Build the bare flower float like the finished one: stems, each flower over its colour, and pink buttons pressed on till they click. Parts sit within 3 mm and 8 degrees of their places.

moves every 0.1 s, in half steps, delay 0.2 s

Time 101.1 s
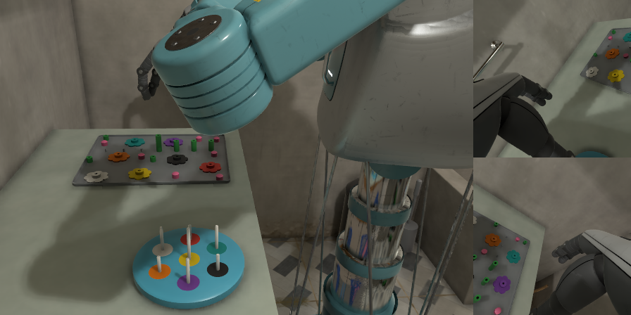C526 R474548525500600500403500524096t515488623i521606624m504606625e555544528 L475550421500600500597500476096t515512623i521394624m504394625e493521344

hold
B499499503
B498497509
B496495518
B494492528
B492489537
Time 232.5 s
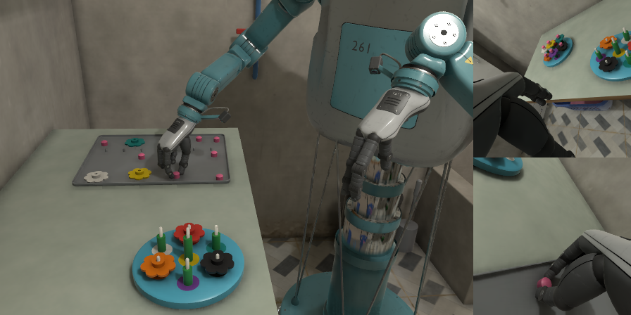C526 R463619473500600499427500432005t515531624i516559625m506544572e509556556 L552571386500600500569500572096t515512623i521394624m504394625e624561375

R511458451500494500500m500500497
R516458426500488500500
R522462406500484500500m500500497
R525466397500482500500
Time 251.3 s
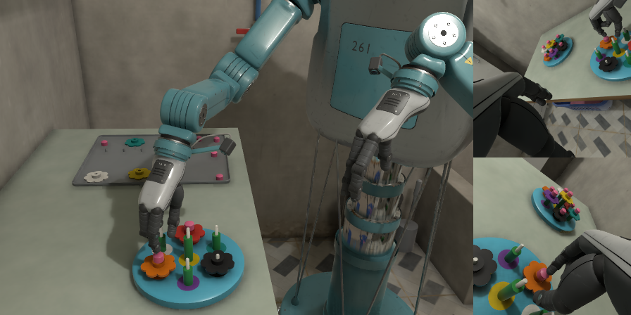C526 R470604388500600499458499409016t516525625i516571626m506543574e498559480 L552571386500600500569500572096t515512623i521394624m504394625e624561375

R501498502
R502490515
R505480533
R508480563500504500500
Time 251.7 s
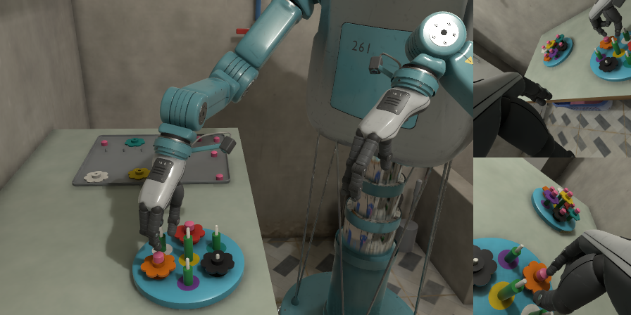C526 R470603388500600500458500409015t516525625i516568626m506543574e498559480 L552571386500600500569500572096t515512623i521394624m504394625e624561375

R511486589500506500500
R514494605500508500500
R515498607501510498500
R515504607502512499500e501510605
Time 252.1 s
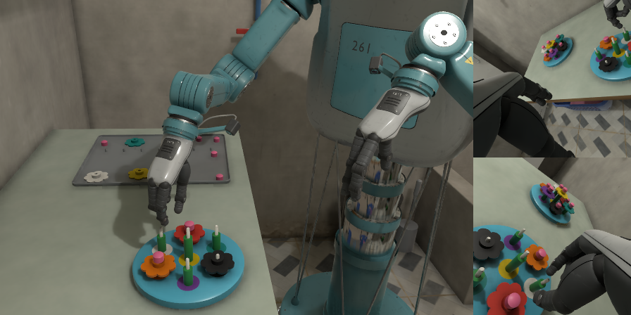C526 R472600403499600499456499410015t516525625i516568626m506543574e497563493 L552571386500600500569500572096t515512623i521394624m504394625e624561375

R515506607502512499500
R515508607501510498500
R515508607500510500500
R513508607500510500500
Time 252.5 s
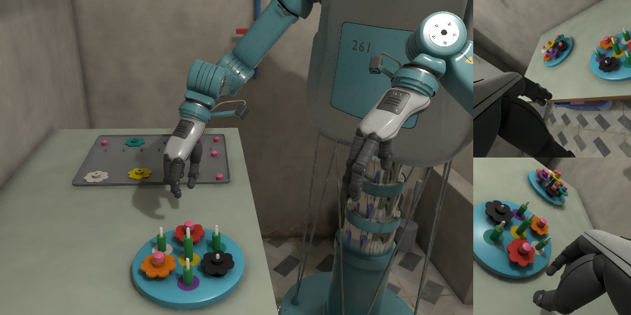C526 R475600426500600500448500414015t516525625i516568626m506543574e497566515 L552571386500600500569500572096t515512623i521394624m504394625e625561376

R513510607502512499500
R513512607502512499500
R515514607500510500500
R515514607500510500500
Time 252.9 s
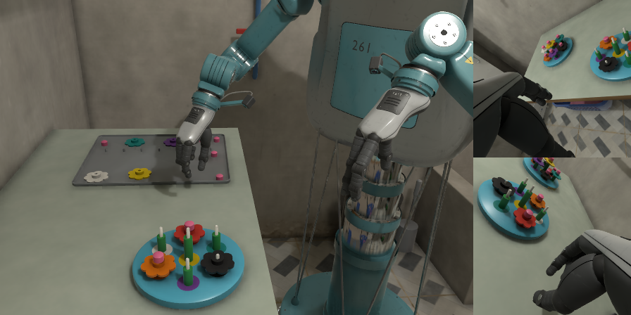C526 R478602449500600500441500419015t516525625i516568626m506543574e501562538 L552571386500600500569500572096t515512623i521394624m504394625e625561376

R515516607502512499500
R514516605502512499500
R516518605500510500500
R515520607500510500500
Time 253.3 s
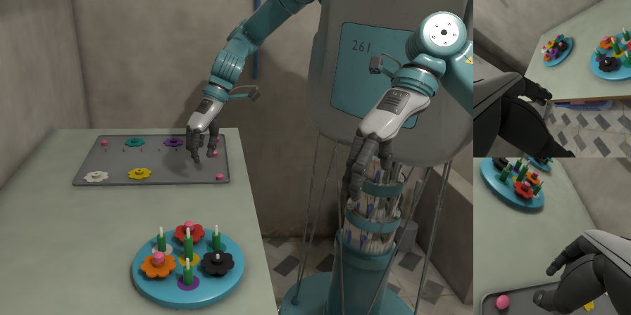C526 R481605475500600500434500425015t516525625i516568626m506543574e509546565 L552571386500600500569500572096t515512623i521394624m504394625e625561376

R515522607502510501500
R514524598502508499500
R513524588502506499500
R510522564
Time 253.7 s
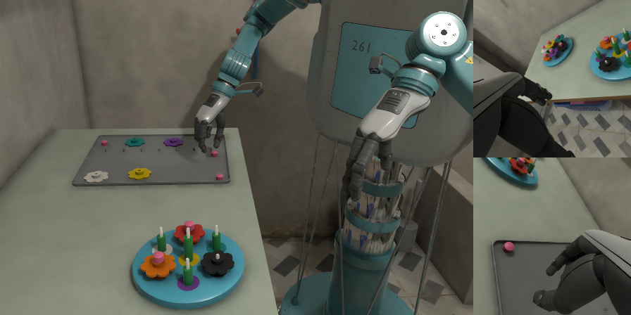C526 R484609496500600499429499429015t516525625i516568626m506543574e523533578 L552571386500600500569500572096t515512623i521394624m504394625e625561376

R507520540502502501500
R503514518
hold
hold
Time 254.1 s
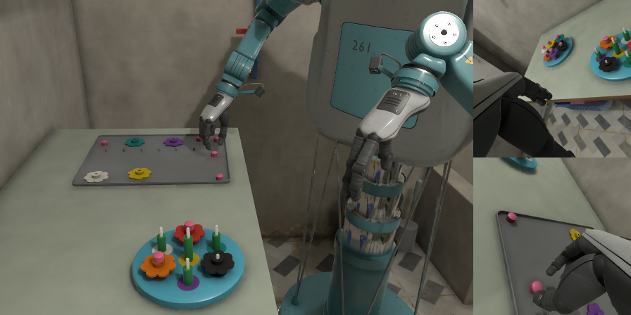C526 R486613506500600500428500430015t516525625i516568626m506543574e529530581 L552571386500600500569500572096t515512623i521394624m504394625e625561376

hold
R499508498
R499516496
R499520496
R501520498
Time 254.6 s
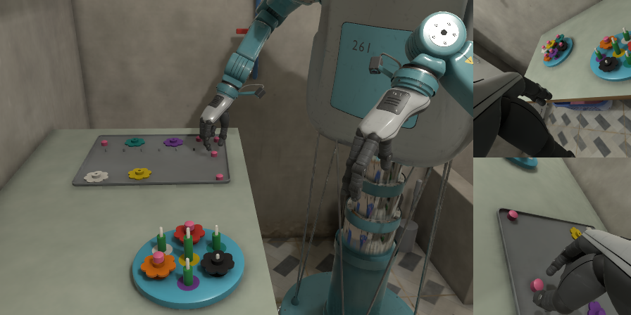C526 R486614506500600500428500430015t516525625i516568626m506543574e529530581 L552571386500600500569500572096t515512623i521394624m504394625e624561376

R500518500
R500512500
hold
hold
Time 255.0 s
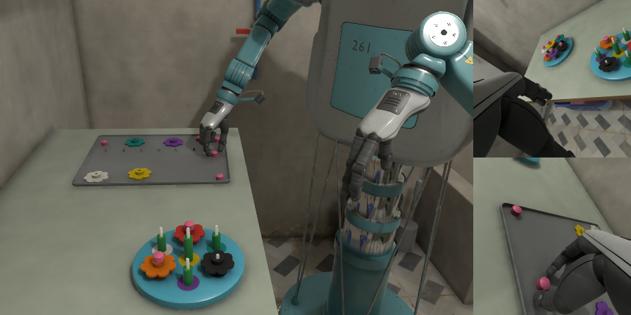C526 R486618505500600500428500430015t516525625i516568626m506543574e530534579 L552571386500600500569500572096t515512623i521394624m504394625e624561376

hold
Rt500505500i500495500
hold
Rt500505500i500495500
Rt499505500i500495500
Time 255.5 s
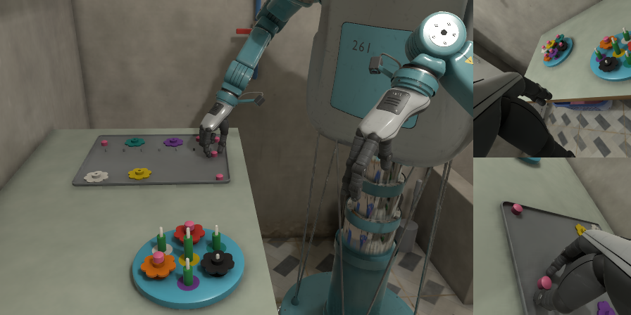C526 R486619505500600500428500430012t516528625i516566626m506543574e530534579 L552571386500600500569500572096t515512623i521394624m504394625e624561376

Rt499505500i500495500
Rt499505500i500494500
Rt501504498i501495498
Rt501509496i501490496m500500498
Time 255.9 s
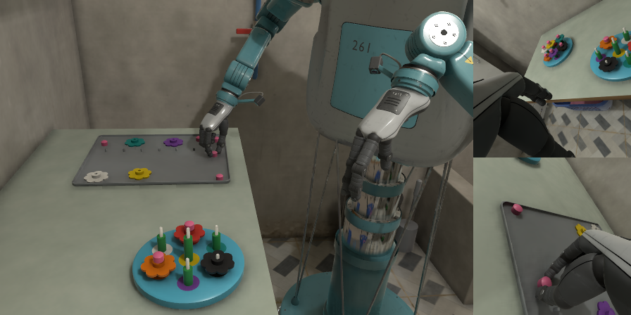C526 R486618505500600500428500430006t515532625i516562626m506543574e530534579 L552571386500600500569500572096t515512623i521394624m504394625e624561376

Rt502514495i502487495m500500497
Rm500500497
R501494498m500500497
R500484492m500500497
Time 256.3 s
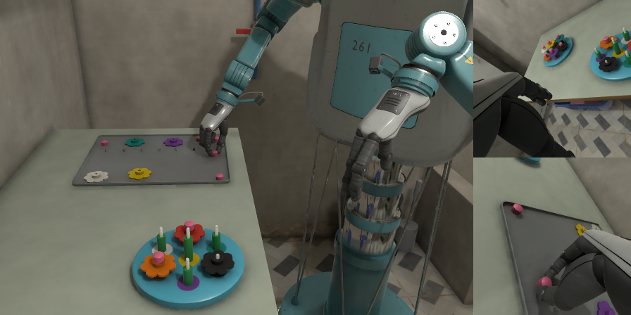C526 R486619505500600500428500430004t515533624i516560625m506543571e530534579 L552571386500600500569500572096t515512623i521394624m504394625e624561376

R503476470500498500500m500500497
R505470437500494500500
R505468409500490500500m500500497
R504468397500488500500
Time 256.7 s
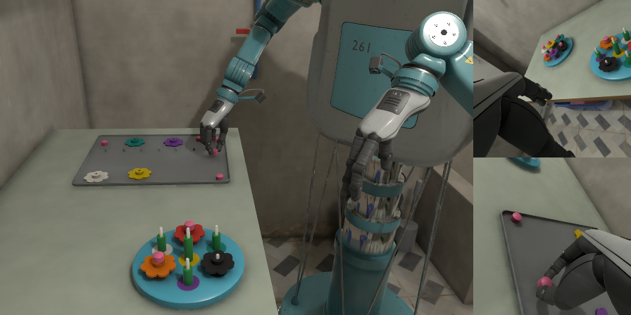C526 R486615501500600500429500430004t515533624i516560625m506544568e529534579 L552571386500600500569500572096t515512623i521394624m504394625e624561376

R506470391500486500500
R507472389498484499500m500500497
R505474387498484499500
R505476387498484499500
